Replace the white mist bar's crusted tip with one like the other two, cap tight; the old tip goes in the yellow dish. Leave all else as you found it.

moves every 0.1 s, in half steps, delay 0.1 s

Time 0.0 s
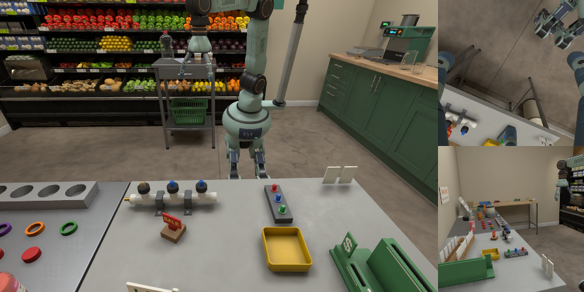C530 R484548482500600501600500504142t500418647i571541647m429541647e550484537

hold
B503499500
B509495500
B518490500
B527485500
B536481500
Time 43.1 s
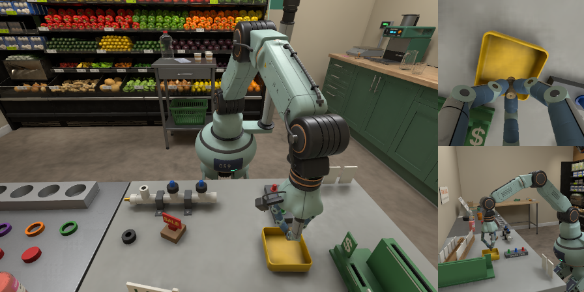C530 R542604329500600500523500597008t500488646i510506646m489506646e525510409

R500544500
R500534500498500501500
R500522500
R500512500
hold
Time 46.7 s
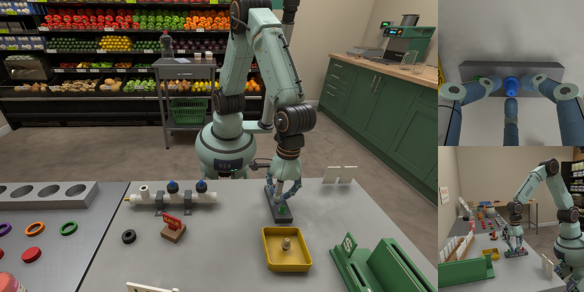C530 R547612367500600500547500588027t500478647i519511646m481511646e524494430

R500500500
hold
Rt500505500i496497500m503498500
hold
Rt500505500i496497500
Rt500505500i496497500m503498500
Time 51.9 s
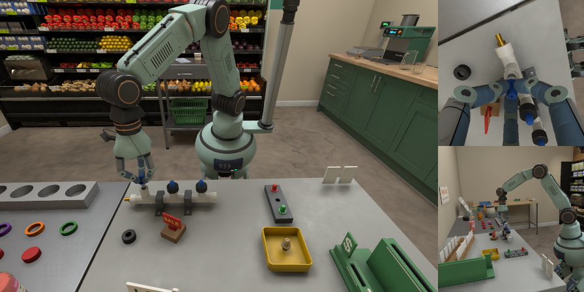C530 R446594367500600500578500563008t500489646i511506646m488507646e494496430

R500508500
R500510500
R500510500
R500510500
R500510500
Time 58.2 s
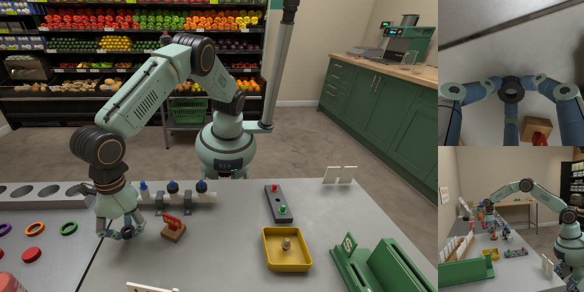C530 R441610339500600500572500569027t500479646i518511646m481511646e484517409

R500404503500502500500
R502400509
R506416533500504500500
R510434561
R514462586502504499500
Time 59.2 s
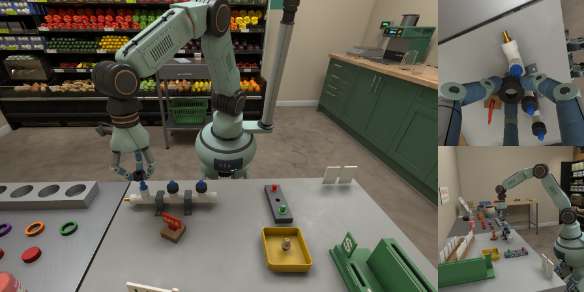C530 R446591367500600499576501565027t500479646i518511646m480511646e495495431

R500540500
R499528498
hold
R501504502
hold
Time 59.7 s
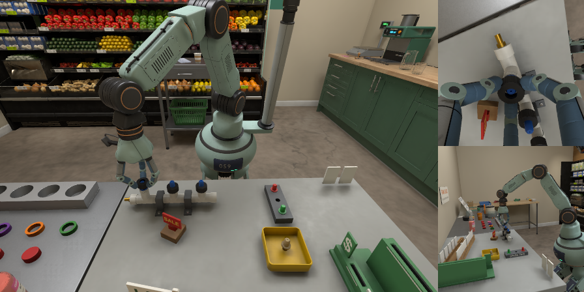C530 R446597368500600499576501565027t500479646i518511646m480511646e493496430

hold
R499504498500504500500
R499508498500506500500
R499510498500506500500
R499510498500508500500
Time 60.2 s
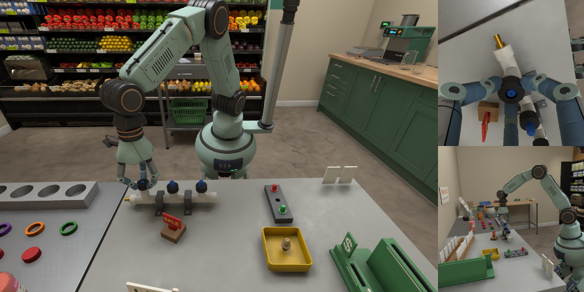C530 R446599367500600499578501562027t500479646i518511646m480511646e493497429

R499508498500512500500
R500504500500518500500
R500502500500528500500
R500504500500544500500
R501504502500564500500
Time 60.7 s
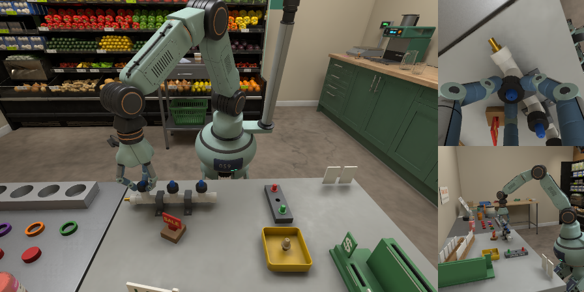C530 R446600367499600499589501546027t500479646i518510646m480511646e493497428

R501506502500584497500i477488487m522486486
R500506500499596498500
R500504500500602500500
R502502499500604500500
R502502499499606498500
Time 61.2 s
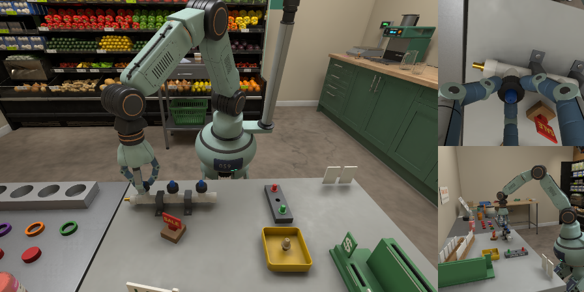C530 R446601368499600500593501463027t500479646i518510646m481511646e493497428

R500502500499606498500
R500502500502604499500
R500502497502606499500
R499502498499606498500
R500500500497606500500
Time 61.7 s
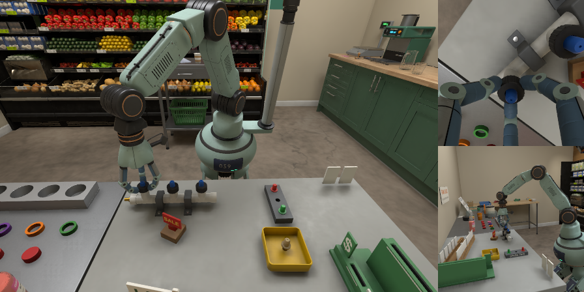C530 R446601367500600501519501402027t500479646i519510646m481511645e492497428

R500502500500606500500
R499502498500606500500
R499500498499606498500
R500500500499608498500
R499502498500606500500
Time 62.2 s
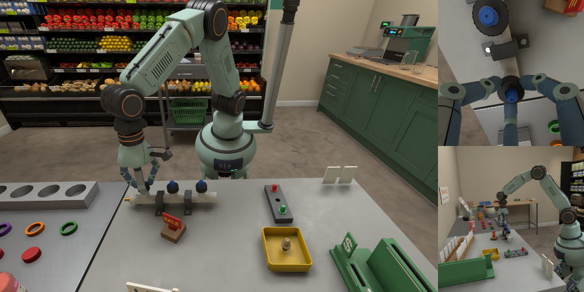C530 R446601367500600500427500432027t500479646i519510646m481511645e492497428

R500502500500606500500
R500500500500606500500
R500502500499606498500
R500502500499606498500
R498500501500608500500
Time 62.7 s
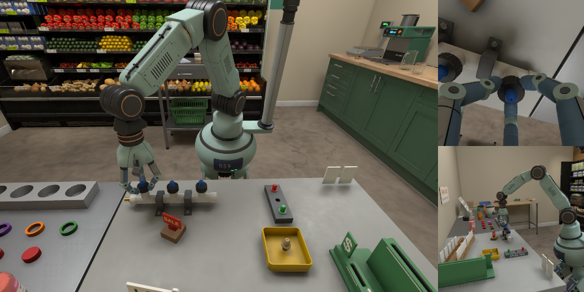C530 R446601367501600500403501526027t500479646i519510646m481511645e492497428

R500502500500606500500
R500502500500606500500
R500500500500604500500
R500502500500606500500
R500502500500608500500
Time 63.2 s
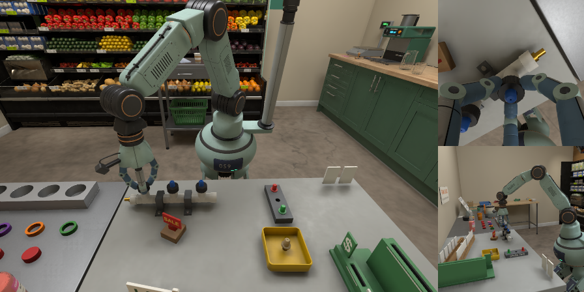C530 R446601367500600500481500598027t500479646i519510646m481511645e492497428

R500500500499606498500
R500502500499596498500
R500502500500560500500
Ri476489487m521486488
hold
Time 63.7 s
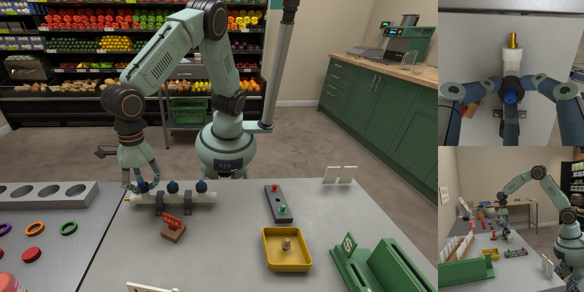C530 R446601367500600500546500589027t500479646i519510646m481511645e492497428

R502500499500500500500
hold
hold
R500500500500496500500t500514494i481491490m517489491
R500500500500494500500t500505498i493497497m506496497
R502500499500492500500t500499500i501500500m499501500
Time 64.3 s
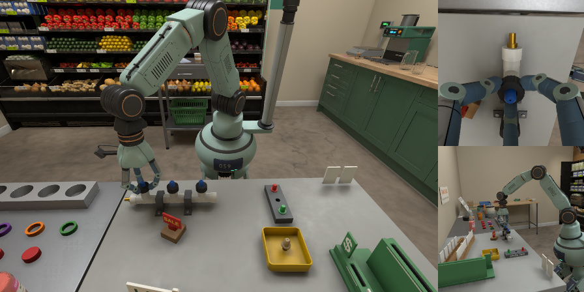C530 R446601367500600500545500589027t500479646i518511646m480510646e492497428

R502498499500486500500t500497500i503501500m498502500
R500498500500474500500t500496500i503502500m497502500
R500500500500458500500
R500500500500430500500
R500500500500406500500t500499500i502501500
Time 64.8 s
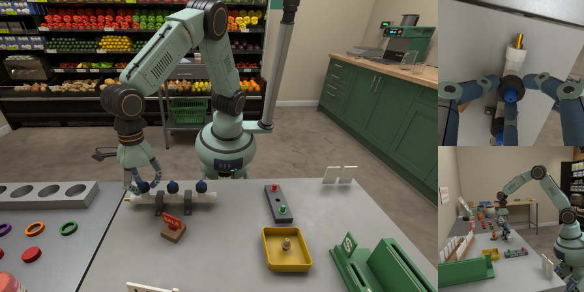C530 R446601367500600500518500598035t500474646i522513646m477513646e492497428

R500500500500398500500t500498500i502501500m499501500
R500500500500394500500
R500500500501396502500
R500500500500396503500
R500500500500396500500t500499501m499501501
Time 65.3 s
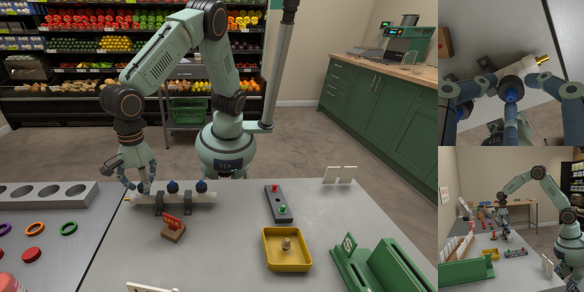C530 R446601367500600500435500576039t500472646i524514646m476514646e492497428

R500500500500392500500
R500500500500394500500
R500500500500396500500
R500500500500394500500
R500500500500394500500
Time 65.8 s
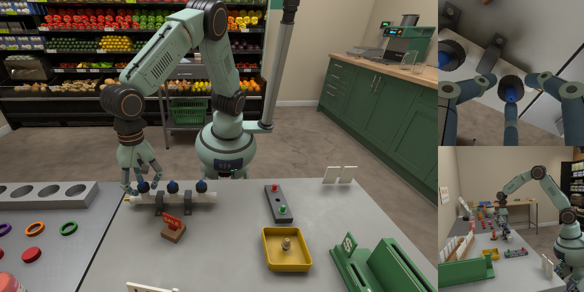C530 R446601367500600500403500476041t500471647i524514646m475515647e492497428

R500500500501394502500
R500500500501394502500
R500500500500396500500
R500500500500394500500
R500500500500394500500
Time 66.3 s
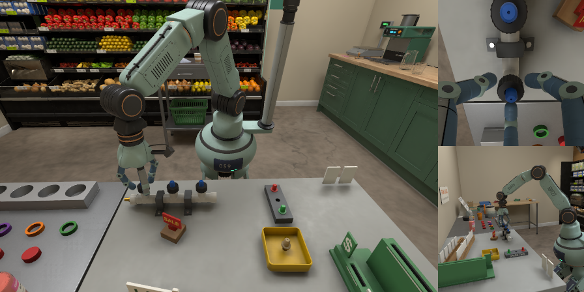C530 R446601367500600500459500409041t500471647i524514646m475515647e492497428

R500500500500394500500
R500500500501394502500
R500500500500394503500
R500500500500394500500
R500500500500394500500
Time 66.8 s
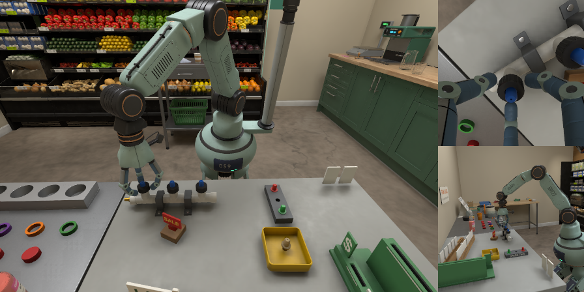C530 R446601367500600500564500423041t500471647i524514646m475515647e492497428

R500500500500394500500
R500500500501396502500
R500500500500396503500
R500500500500396500500
R500500500500394500500
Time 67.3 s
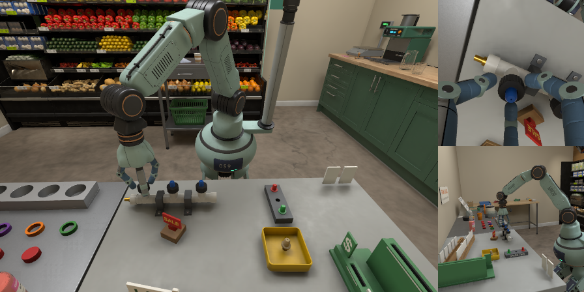C530 R446601367500600500599500513041t500471647i524514646m475515647e492497428

R500502500500400500500
R500500500500438500500
R500500500500478500500
hold
hold
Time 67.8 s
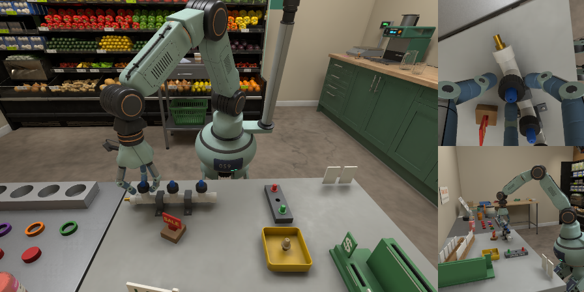C530 R446601367500600500576500565041t500471647i524514646m475515647e492497428

R500500500500504500500t500506500i496498500m505497500
R500500500500506500500
R500500500500508500500t500506500i496498500m505497500
R500500500500514500500t500506500i496498500m505497500
R500500500500526500500t500501500i500499500m505497500
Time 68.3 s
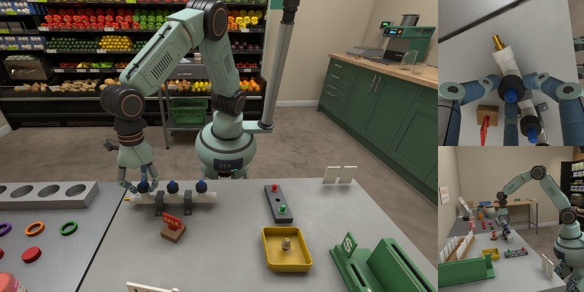C530 R446601367500600500578500562032t500476647i521513647m479512647e492497428

R501500502500544500500t500505498i496497498m505497498
R500500503500570500500t500512494i486492493m514492492
R498500501500594500500t500516493i482491491m517489490
R500500500500604500500t500516493i482491491m517488490
R500498500500606500500t500517492i480490490m519487488
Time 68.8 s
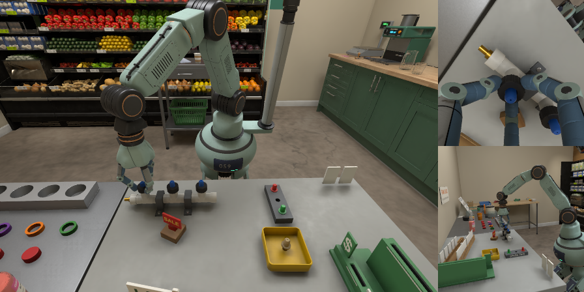C530 R446601367500600500599500513027t500478647i520511646m482512647e492497428

R501498502500606500500t500519491i478488488m521485487
R500500500499606498500t500520490i477488487m522485485
R500498500499606498500
R500498500500606500500
R500498500500606500500
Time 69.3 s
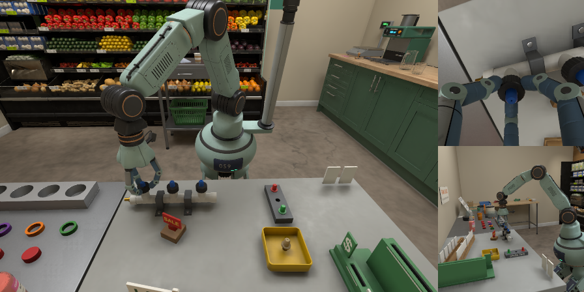C530 R446601367500600500563500423027t500479646i519511646m482511646e492497428

R500498500499606498500
R500498500499608498500
R500498500499606498500
R500498500500604500500
R500498500500606500500
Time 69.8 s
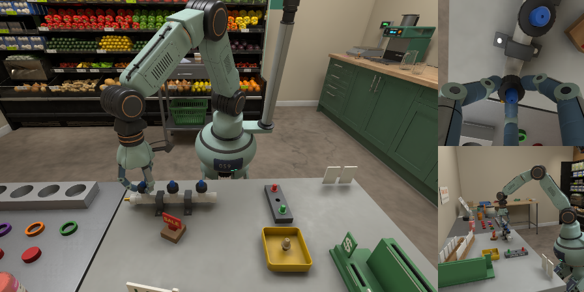C530 R446602367500600500468500405026t500479646i519511646m482511646e492497428

R500498500499608498500
R500498500499606498500
R500498500500606500500
R500498500500606500500
R500498500500604500500
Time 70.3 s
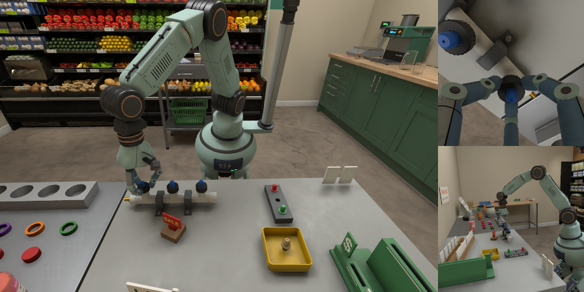C530 R446602368500600500403500477026t500479646i519511646m482511646e492498428

R500498500500606500500m522484486
R500498500500608500500
R500498500500604500500
R500498500500606500500
R500498500500606500500
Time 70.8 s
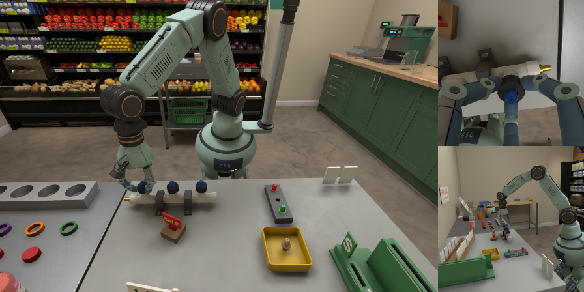C530 R446602367500600500428500570026t500479646i519511646m482511646e492498428

R500498500498606501500
R498498501498606501500
R498498501499604498500
R500498500499600498500
R500498500500560500500
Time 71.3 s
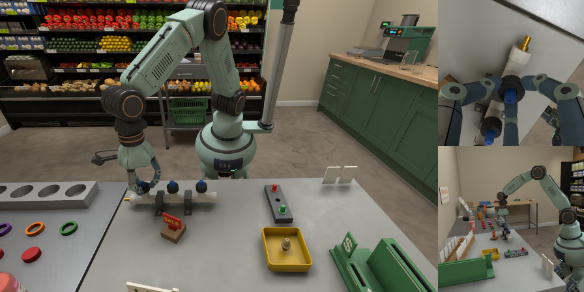C530 R446602367500600499521501598026t500479646i519511646m482511646e492497428

R500498500500522500500
Rt500517492i481489490m519486488
Rt500514494i485491493m515488491
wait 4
R500496500
hold
hold
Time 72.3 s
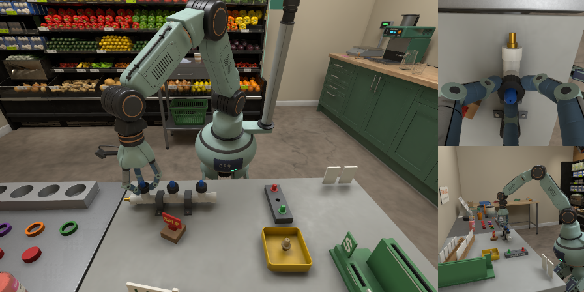C530 R446602367500600499547500588027t500479647i519511646m481511646e492497428

R498498501500498500500t500511496i488493495m512491494
R498498501500494500500t500504498i496498498m504497498
R500498500500492500500t500499500i501501500m499501500
R500498500500488500500t500497500i503501500m498502500
R500498500500474500500t500495500i505502500m496502500
R501498502500456500500t500494499i506502500m496503499
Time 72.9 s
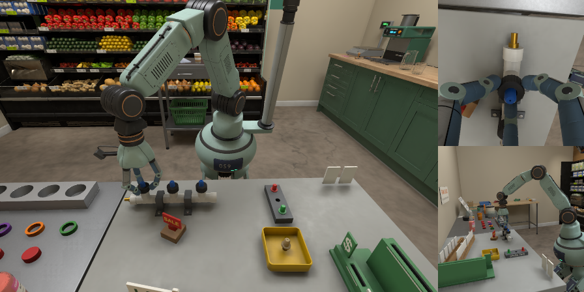C530 R446601367500600499541500591031t500476647i520513646m479512647e492497428

R501500502500430500500t500496500i503501501m497502500
R500500500501406502500i501501500
R500500500501398502500
R500500500500396500500
R500502500500392500500
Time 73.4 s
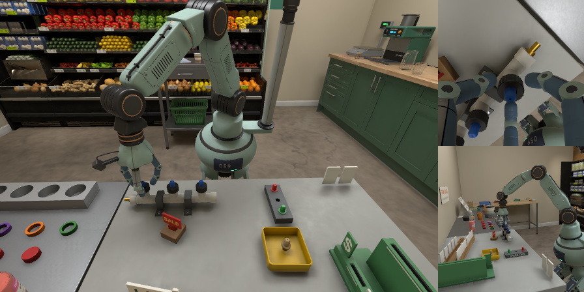C530 R446601367500600500472500596041t500471647i524514646m475514647e492497428

R498502501500394500500
R500500500500394500500
R500498500500394500500
R500500500501396502500
R500500500501394502500
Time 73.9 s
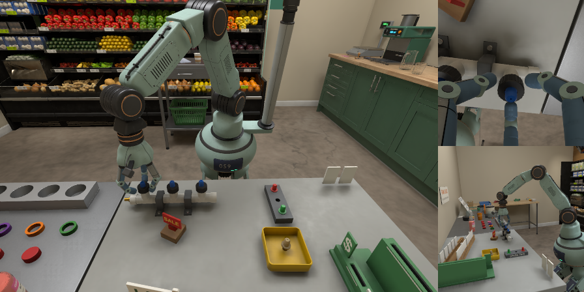C530 R446601368500600500402500517041t500471647i524514646m475514647e492497428

R500500500500392500500
R500500500500394500500
R500500500500394500500
R500500500500396500500
R500500500500394500500
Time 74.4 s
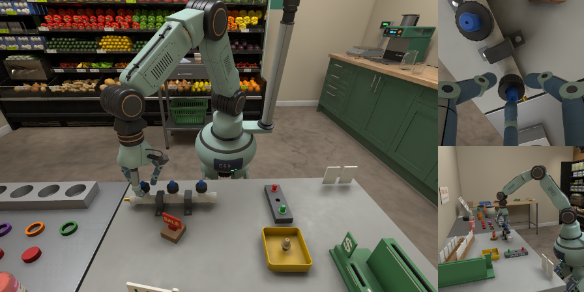C530 R446601368500600500426500433041t500471647i524514646m475514647e492497428

R500500500501396502500
R500500500501394502500
R500500500500392500500
R500500500500394500500
R500500500500394500500
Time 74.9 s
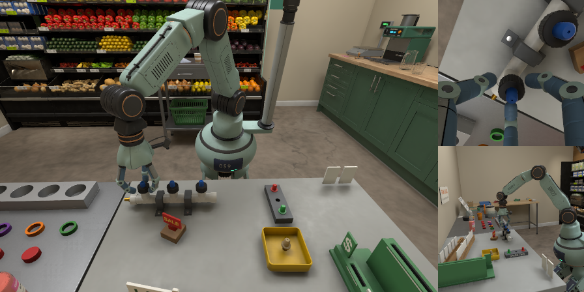C530 R446601368500600500528500404041t500471647i524514646m475514647e492497428

R500500500500394500500
R500500500501394502500
R500500500500396503500
R500500500498394501500
R500500500500394500500
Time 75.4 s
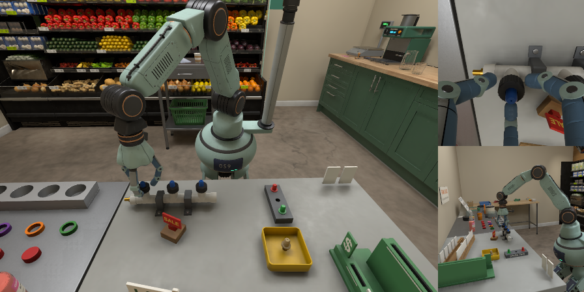C530 R446601368499600500593501462041t500471647i524514646m475514647e493497428

R500500500501394502500
R500500500501396502500
R500500500500400500500
R500500500500438500500
R500500500500480500500
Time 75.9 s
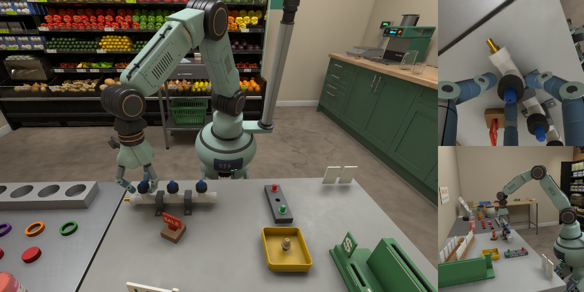C530 R446601368500600500582500557041t500471647i524514646m475514647e492497428

hold
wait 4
R500502500
hold
hold
hold
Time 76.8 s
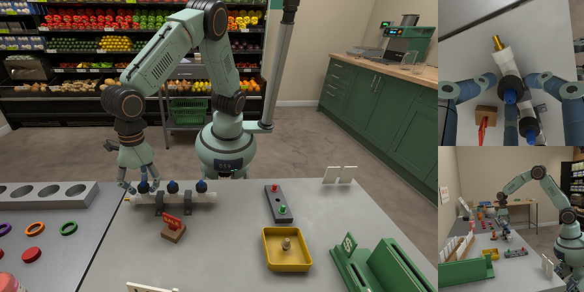C530 R446602368500600500577500564041t500471647i524514646m475514647e492497428

R500500500500502500500t500506500i496498500m505497500
R500500500500506500500
R500500500500510500500t500506500i496497501
R500500500500514500500t500506500i496497501m505497500
R500500500500526500500t500501500i496497500m501500500
R500500500500542500500t500502499i498499499m502499499
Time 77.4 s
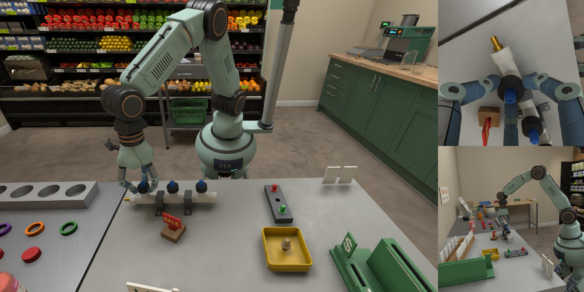C530 R446602367500600500581500559031t500477647i520512647m479512647e492497428

R500500500500568500500t500509496i489495495m510493495
R500500500500594500500t500517492i481490489m519488489
R500500500500604500500t500521490i475487485m525484485
R500500500499604498500
R500500500499604498500
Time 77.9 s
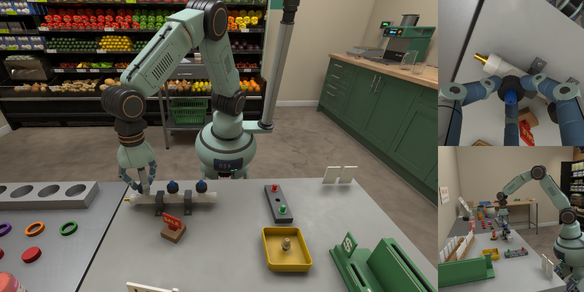C530 R446602368499600500600501491027t500479646i519510646m481512646e492497428

R500498500500606500500m523484486
R500498500500604500500
R500500500499608498500
R500500500499608498500
R500498500500606500500
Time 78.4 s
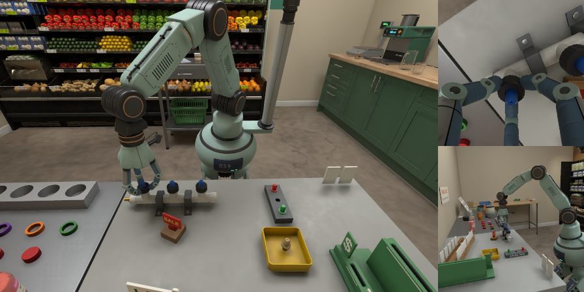C530 R446602368500600500547500412026t500479646i519510646m482512646e492497428

R500498500500606500500
R500498500499606498500
R500500500499606498500i475489486
R500500500499606498500
R500498500500604500500
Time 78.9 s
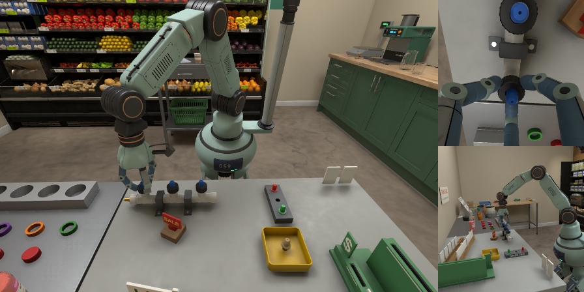C530 R446602367500600500449500414026t500479646i519510646m482512646e492498428

R498498501500606500500
R498500501499606498500
R498498501499606498500
R498498501500606500500
R498500501500606500500m522483486
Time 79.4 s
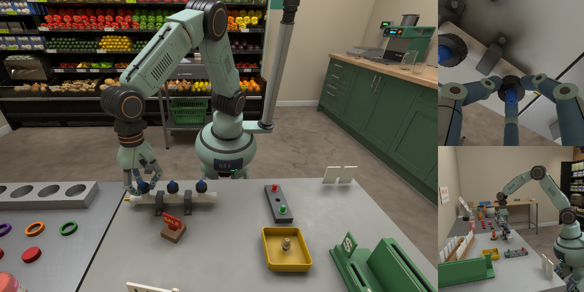C530 R446602367501600500400501496026t500479646i519511646m481511646e492498428

R498500501500606500500
R498498501500606500500
R501498502500604500500
R501500502499606498500
R501500502499606498500
